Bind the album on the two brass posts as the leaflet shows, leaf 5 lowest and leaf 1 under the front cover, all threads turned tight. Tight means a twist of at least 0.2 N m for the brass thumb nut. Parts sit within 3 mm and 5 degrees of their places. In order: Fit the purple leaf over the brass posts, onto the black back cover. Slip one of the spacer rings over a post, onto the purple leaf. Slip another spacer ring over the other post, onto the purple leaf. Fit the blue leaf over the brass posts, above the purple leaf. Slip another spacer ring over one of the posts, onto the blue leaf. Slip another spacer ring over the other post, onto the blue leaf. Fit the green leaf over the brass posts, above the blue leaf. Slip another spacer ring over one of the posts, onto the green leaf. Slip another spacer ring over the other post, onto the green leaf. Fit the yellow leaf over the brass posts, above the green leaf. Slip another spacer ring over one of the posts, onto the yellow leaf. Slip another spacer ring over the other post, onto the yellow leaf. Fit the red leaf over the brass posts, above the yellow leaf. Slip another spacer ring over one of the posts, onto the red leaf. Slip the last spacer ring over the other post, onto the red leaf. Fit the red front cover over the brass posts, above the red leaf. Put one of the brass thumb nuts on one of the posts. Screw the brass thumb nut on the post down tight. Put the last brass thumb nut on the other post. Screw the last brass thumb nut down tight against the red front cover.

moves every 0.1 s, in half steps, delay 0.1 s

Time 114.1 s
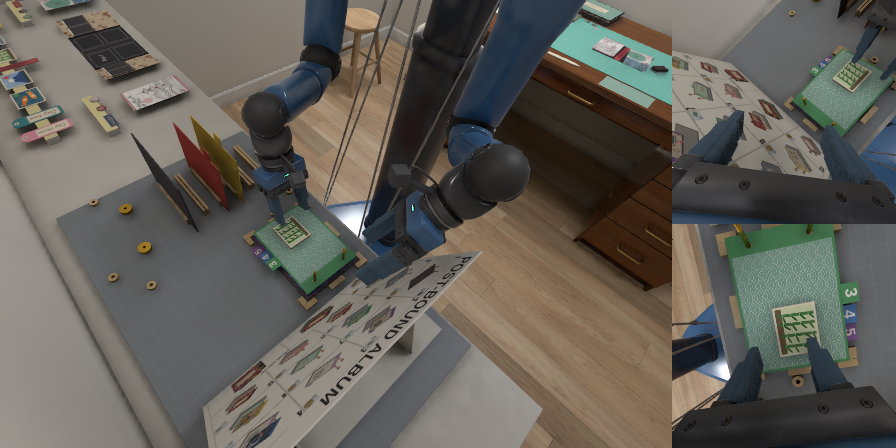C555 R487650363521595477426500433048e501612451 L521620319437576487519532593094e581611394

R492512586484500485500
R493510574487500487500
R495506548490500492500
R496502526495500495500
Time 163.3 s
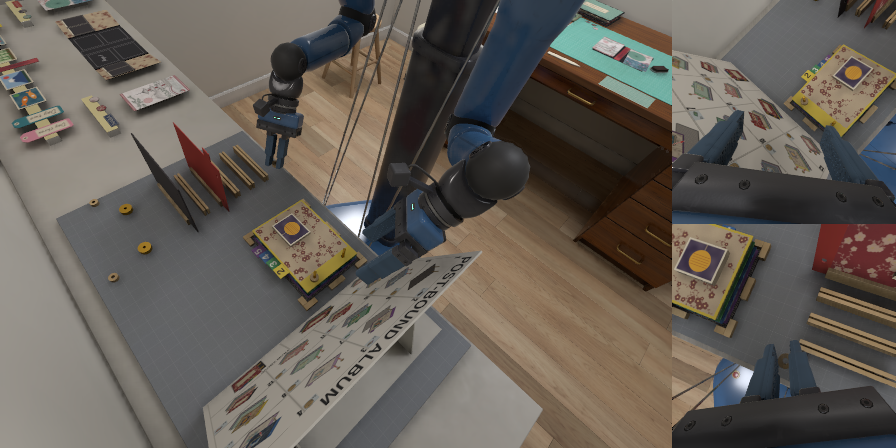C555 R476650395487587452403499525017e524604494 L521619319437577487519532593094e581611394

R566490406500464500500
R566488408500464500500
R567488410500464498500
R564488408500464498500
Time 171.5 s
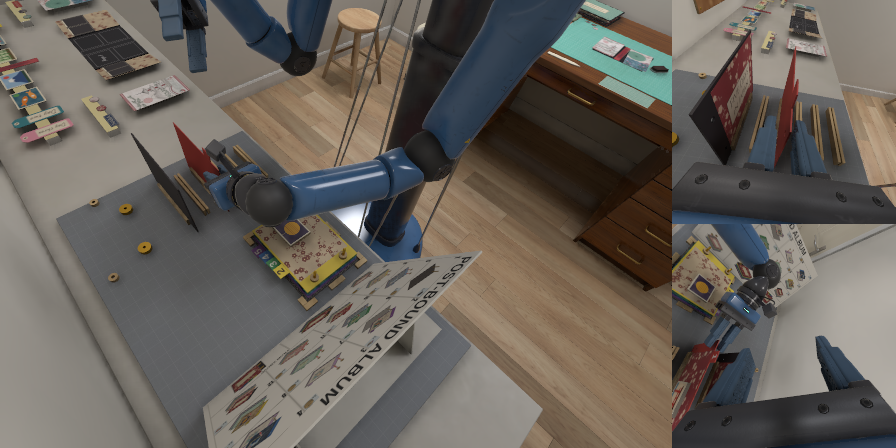C555 R446577385516545412490412453075e485610454 L446635374440547566574500567022e554609369

L486512518
L491508513
L495504505
hold
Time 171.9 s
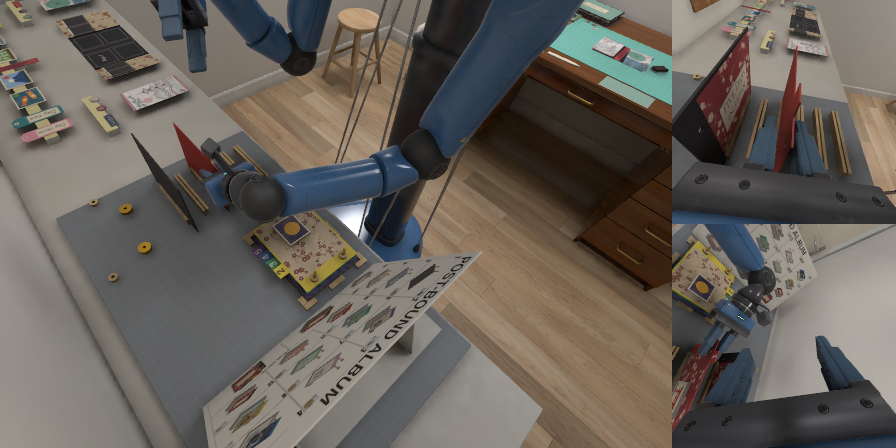C555 R445577385516545412490412453075e485610454 L443637378440547565574500567022e552609370

hold
L500500502500500500478
hold
hold
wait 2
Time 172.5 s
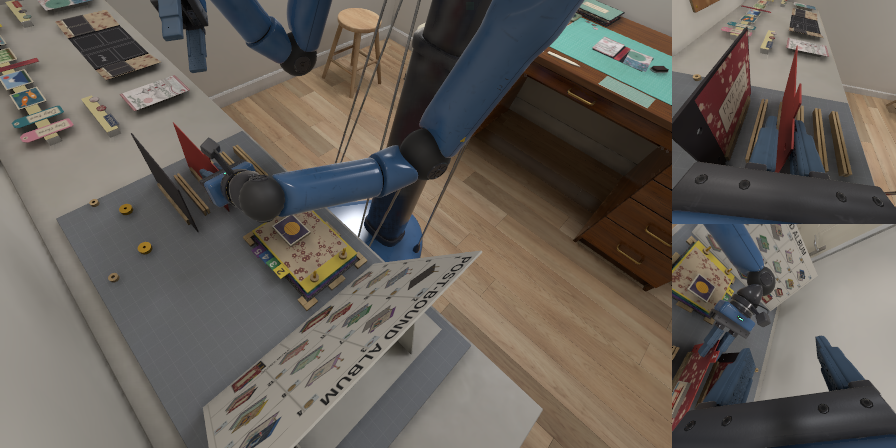C555 R445577385516545412490412453075e485610454 L443637378440547565574500567012e552609370

hold
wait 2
L500494498
R502500500 L500486498
R505504495 L501474498
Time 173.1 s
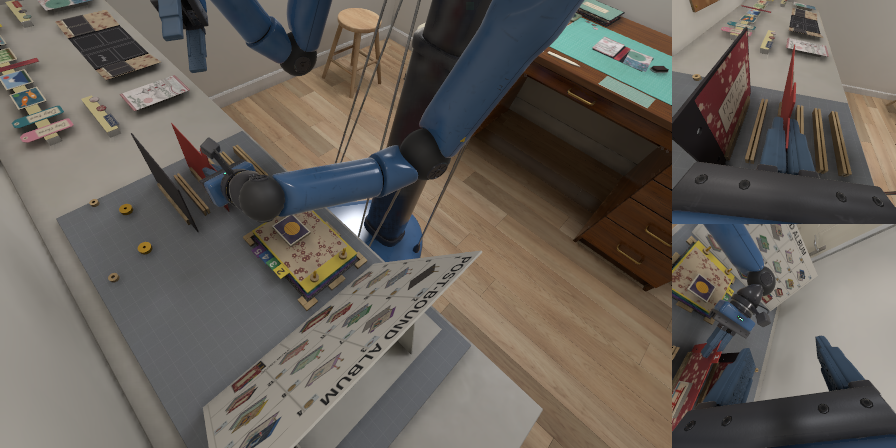C555 R445577385516545412490412453075e485610454 L443637378441547566574500567006e551609370

R513512487502500501500 L504464493
R528524473507500502500 L518462481
R542536459511500502500 L533464465
R552546450513500501500 L549470447
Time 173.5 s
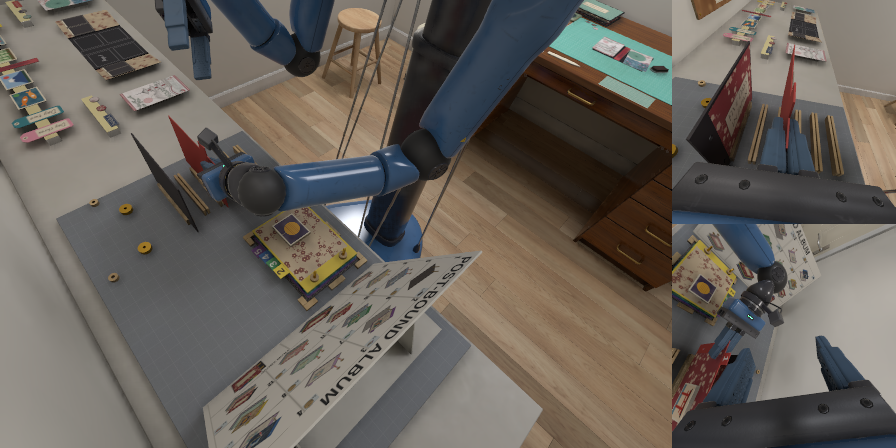C555 R449580381516547413491413451075e489611454 L444630376440547565574500567006e552609369

R557552445515500503500 L560476434
R557552445515500504500 L567480428
R557552445515500503500 L568482426
R552548450515502503500 L569482428
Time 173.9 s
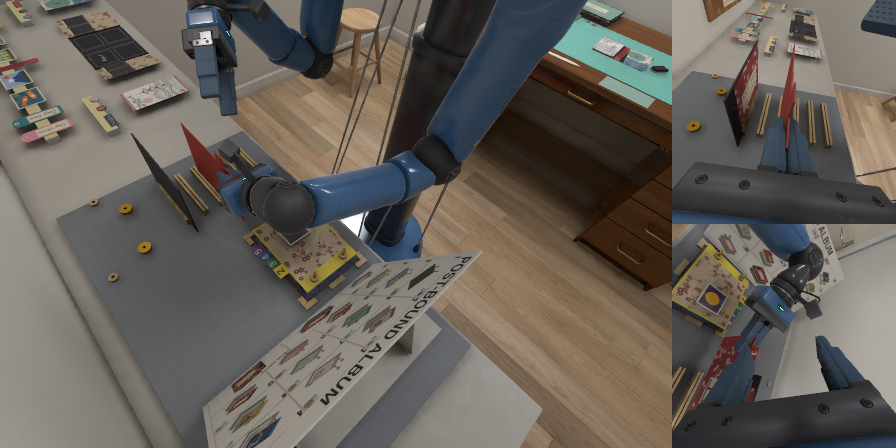C555 R461591369515557419493419442075e497612454 L457624362440547565574500568006e558610368

R545542456513502503500 L567480430502498500500
R530528470 L564476439509492496500
R517514484504500499500 L561472454520482489500
R507506494502500500500 L556464474531468484500
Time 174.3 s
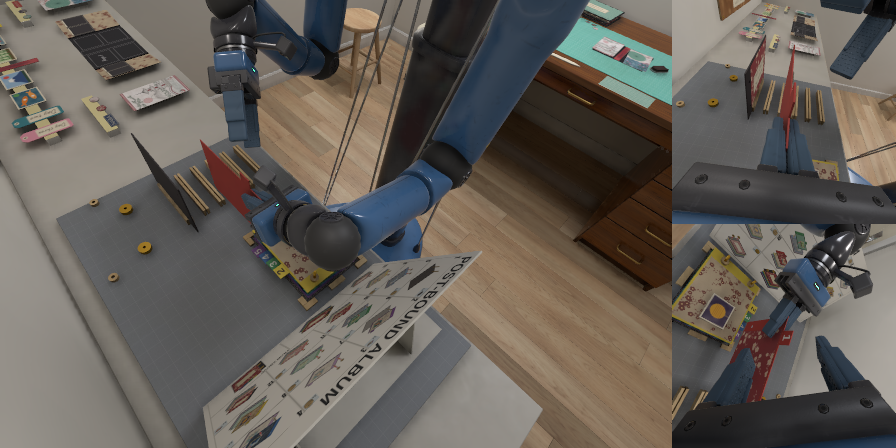C555 R470600360513564425493425435075e499612454 L472620346439545565572497570006e562610365

L549458490542456479500
L547456497550450476500
L545454499552448475500
L541458500548450478500
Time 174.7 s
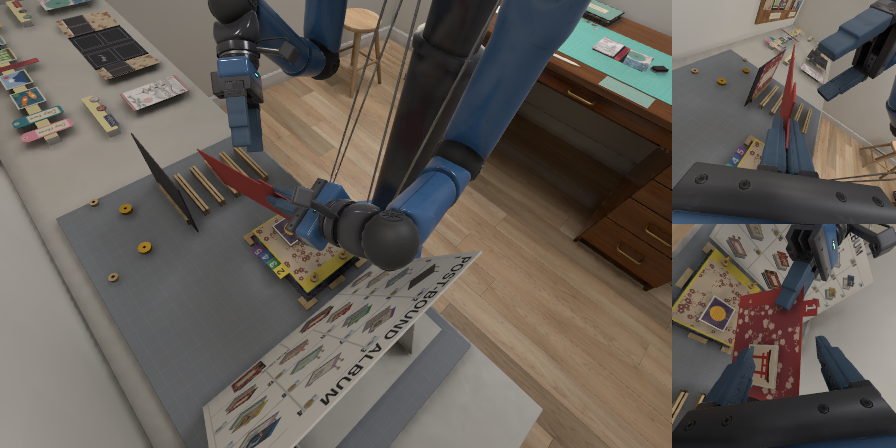C555 R471601359513565425493425434075e499612454 L483611342426538556544465582006e570612372

L537466501540458480500
L525478500530472487500
L512488499517484494500
L504494499507494496500
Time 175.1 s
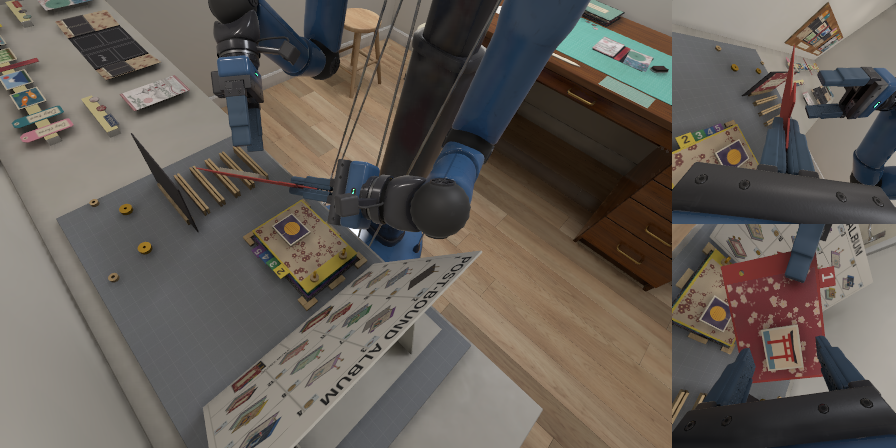C555 R471601359513565425493425434075e500612454 L492603342416535541510435575006e578612383

hold
L500500500500500500500
hold
hold
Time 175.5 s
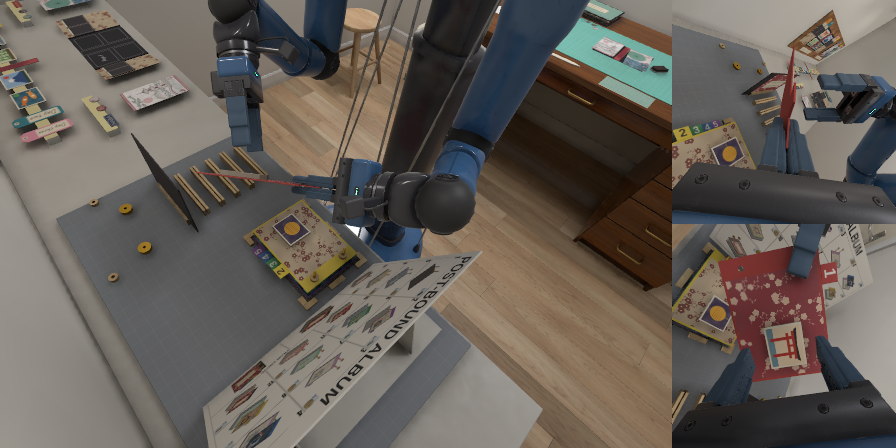C555 R471601359513565425493425434075e499612454 L492603342415535540507433574006e578612383

R501502498
R501506494
R501512485
R499518478
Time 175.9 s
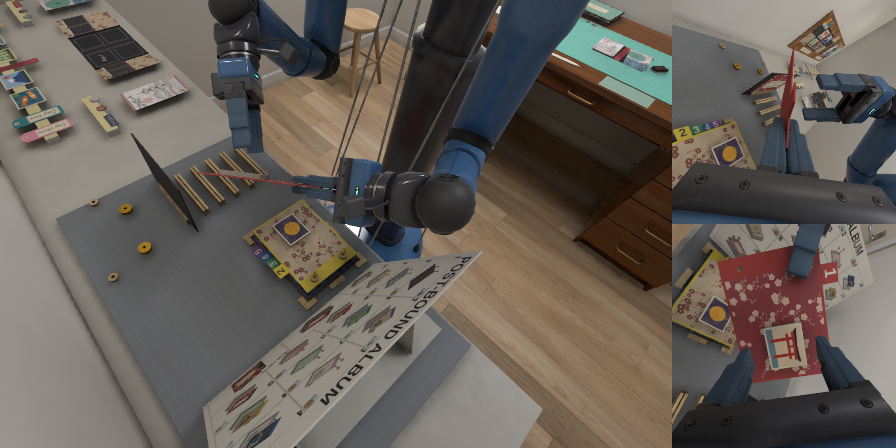C555 R471602358513565425493425434075e500612454 L492603342415535540507434574006e578612383

R500522473
R500522473500500498500
R499518480
R499514486
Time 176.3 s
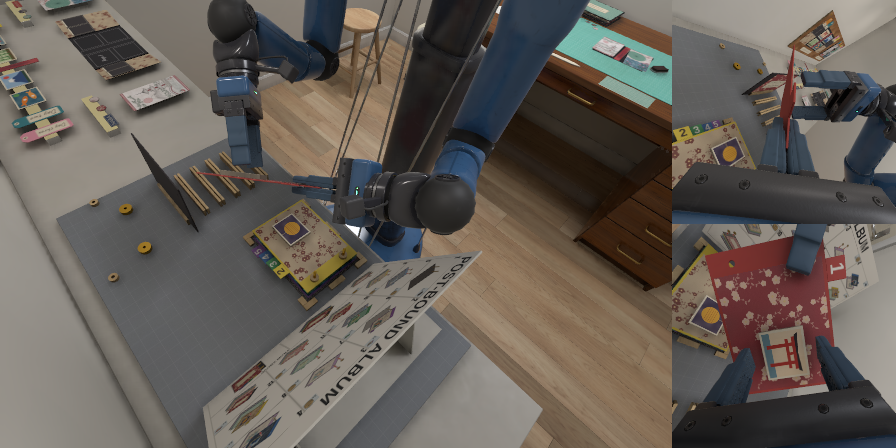C555 R471607352514565425493425434075e499612452 L492603342415535540507434574006e578612383

R500508492
R499504496
hold
hold
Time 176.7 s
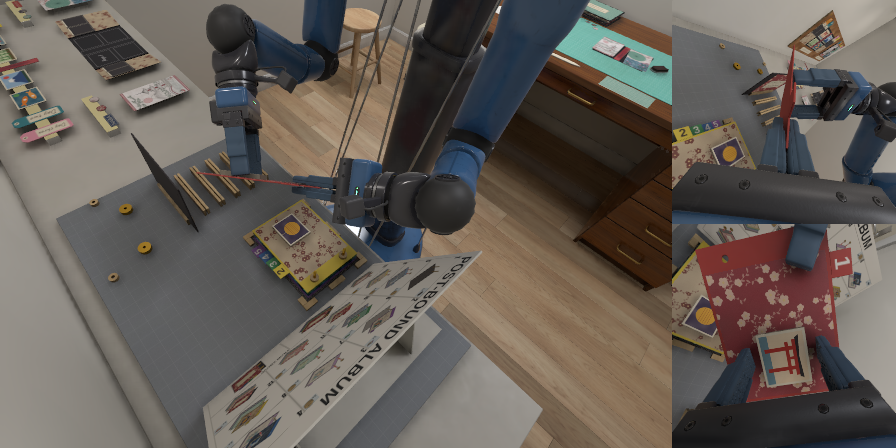C555 R470608350514565425493425434075e499612452 L492603342415535540507434574006e578612383

R502498500500500500476
hold
hold
hold
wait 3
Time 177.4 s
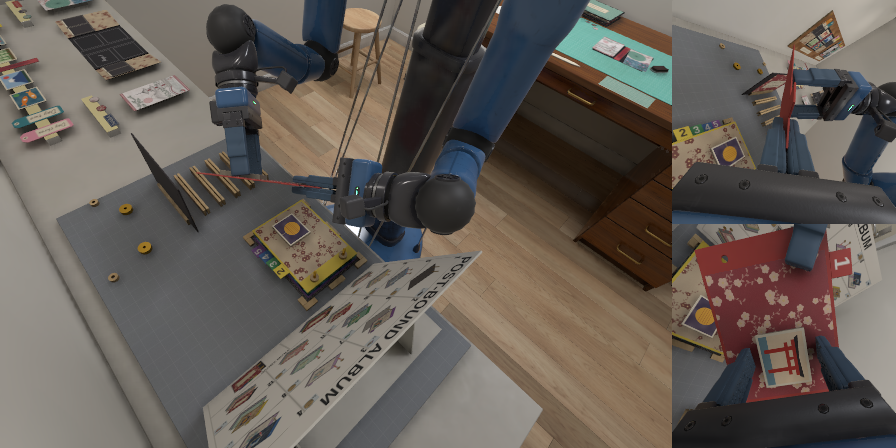C555 R471608350514565425493425434075e499612452 L492603342415535540507434574006e578612383

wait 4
R500500500500500500494
hold
hold
L500500500500500500518
hold
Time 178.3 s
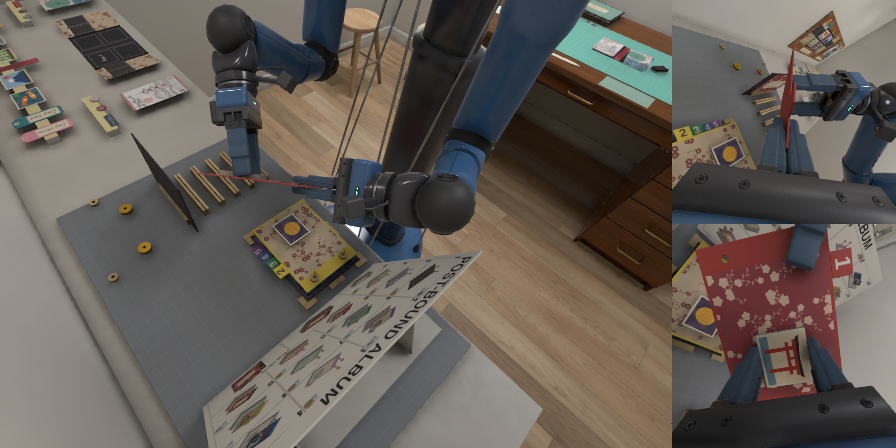C555 R471608350514565425493425434055e499612452 L492603342415535540507434574006e578612383

hold
hold
hold
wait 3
L506496499
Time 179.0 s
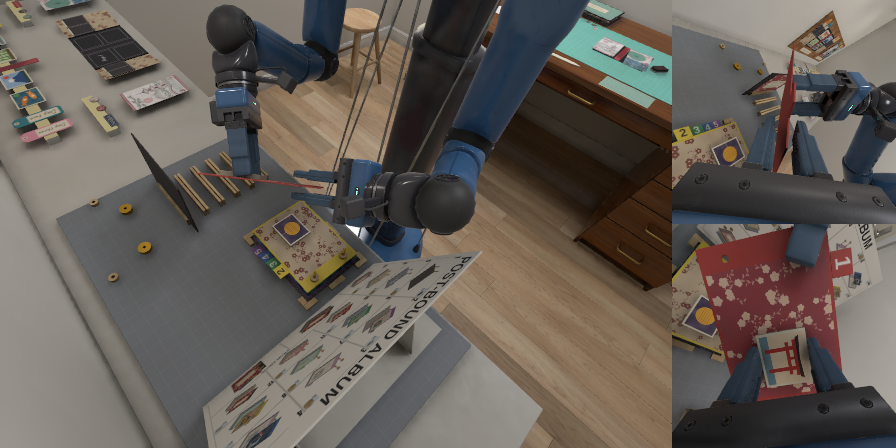C555 R471608350514565425493425434055e499612452 L492603342415535540507433574024e578612383

L515492494
L532488486
R500500502502500500500 L546486479496502499500
R502506501506504499500 L553492473485502496500
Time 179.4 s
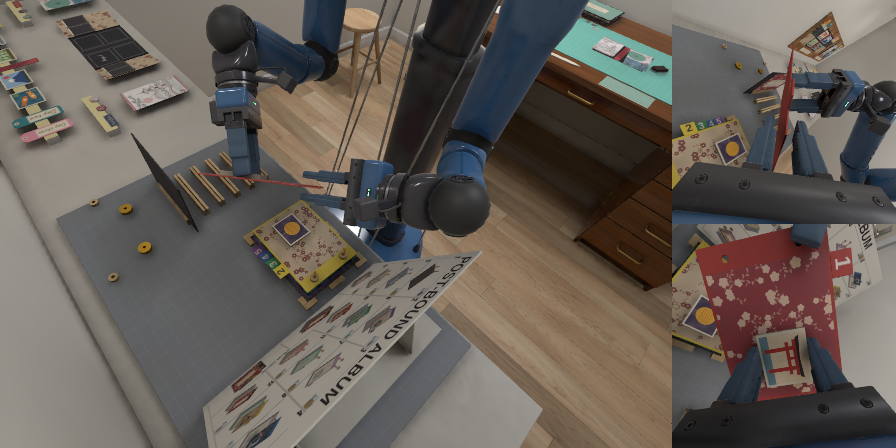C555 R471608350514565425493425434055e499612452 L497601340415535540507434575024e577612383

R505516503511510495500 L550504469473504492540
R512536505522520489500 L544522469458508488540
R519556510533530484500 L540536468445510485540
R524570515542538479500 L536542469438510482540
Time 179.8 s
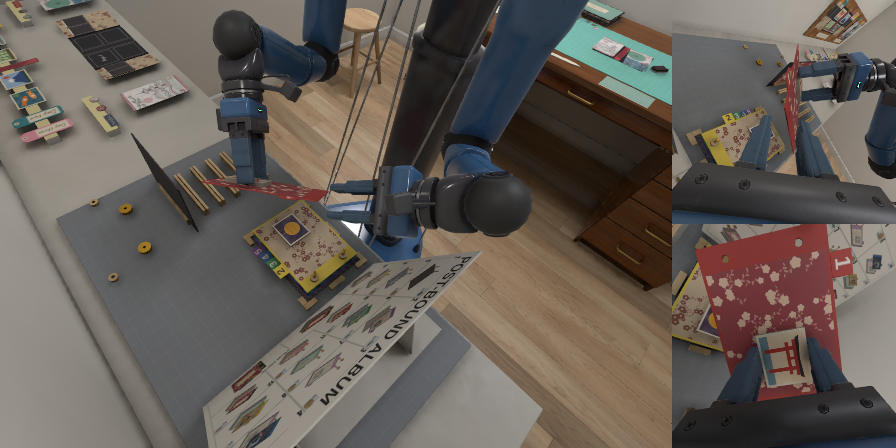C555 R473615351510574433480436426055e499612451 L508604333420550532507455589039e576612381

R527576516548542476500 L535544467438510480540
R529576518550544476500 L535544467438512480533
R531574517550544478500 L535540465438512482500
R528568516546540479500 L531536468442510483500
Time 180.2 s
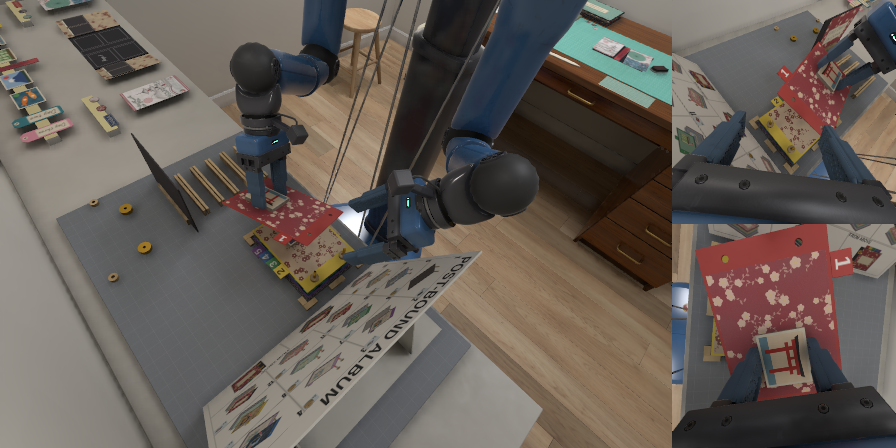C555 R480634355508593465442476422055e499611445 L516615324431572505513506599094e578612387

R524558515538534480500 L528530471449508486500
R517538510528524487500 L520520481465504490500
R512520505515514492500 L510510491480502495500
R505508503505506497500 L503504497
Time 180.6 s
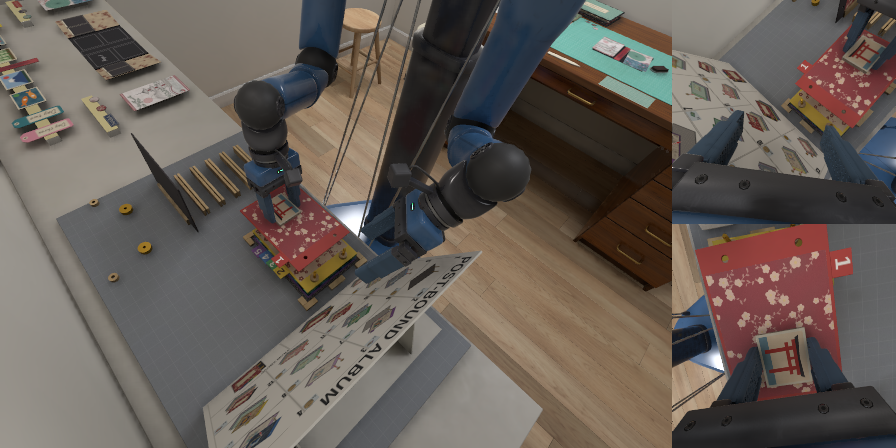C555 R483643357513598484427498432055e498610440 L521619320437576488518530593094e581611393

hold
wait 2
R503498497
R506500492
R513502487
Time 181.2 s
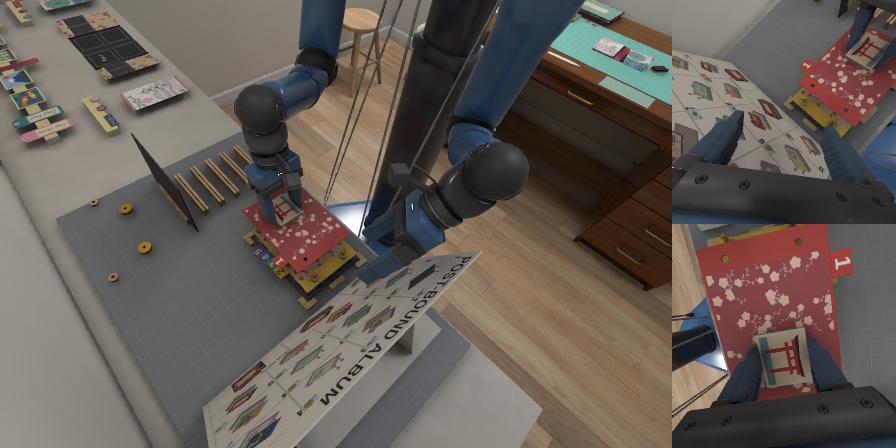C555 R484643357514598485426500433055e498610439 L521620319437577486519532593094e581611395

R520502481
R520504481
R515506484
R508508492
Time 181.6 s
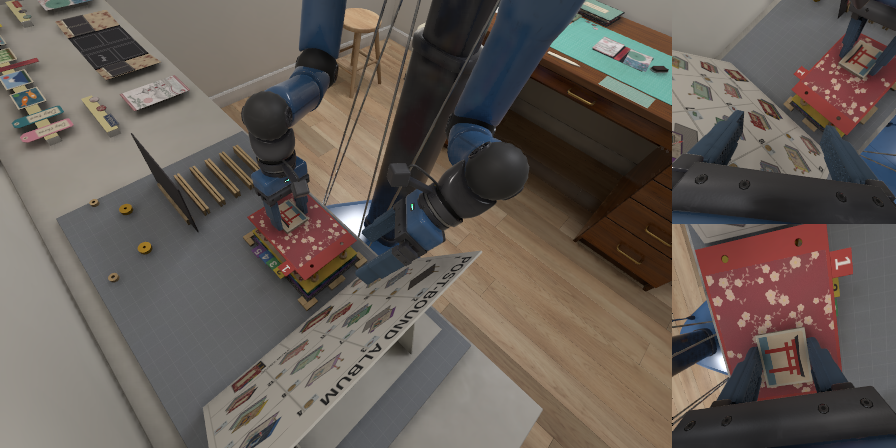C555 R488644353514598485426500433055e498609437 L521620319437577486519532593094e581611395

R501510498
R500514500
R500516500
R500516500
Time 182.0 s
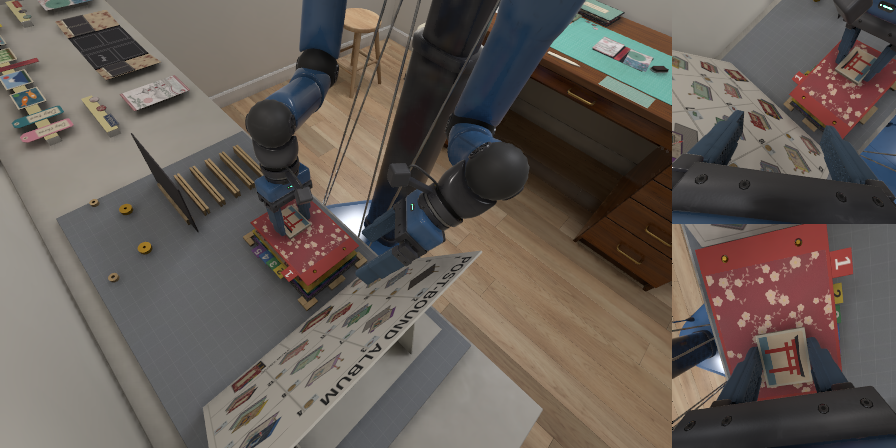C555 R489647352514598485426500433055e498609436 L521620319437577486519532593094e581611395

R500512500
R500508502
R499506502
hold
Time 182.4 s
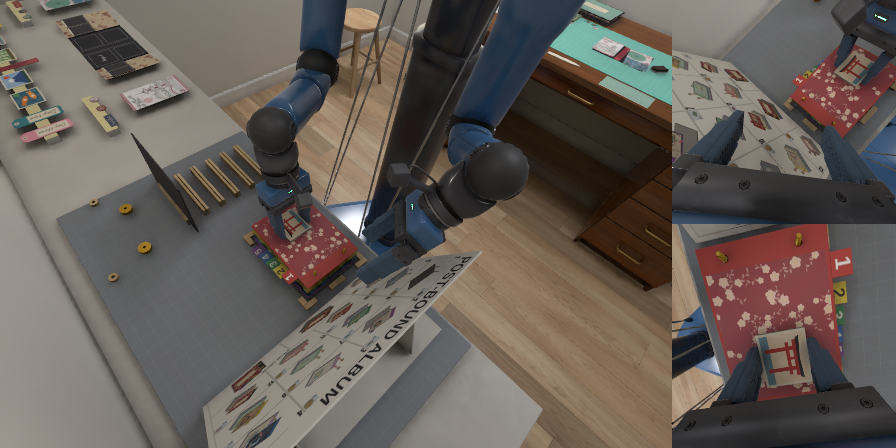C555 R489650352514598485426500433055e499609437 L521620319437577486519532593094e581611395

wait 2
R500500500
hold
R500504500
R500506500
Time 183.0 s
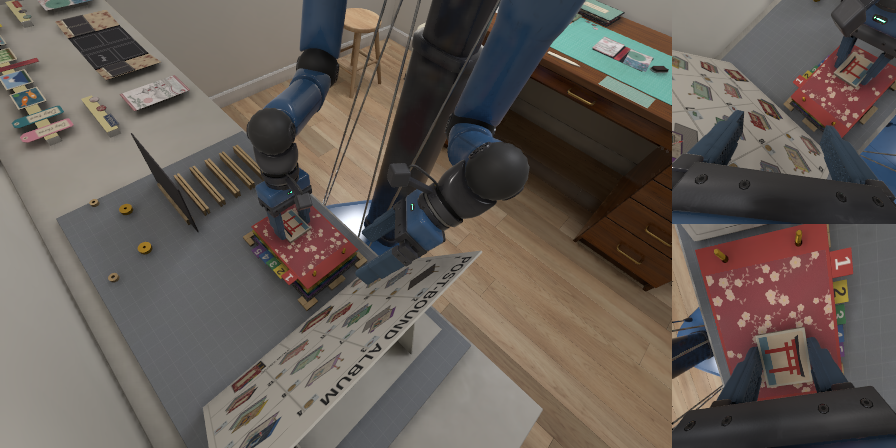C555 R489650352514598485426500433055e499609437 L521620319437577486519532593094e581611395

hold
R500502500500500500515
hold
hold
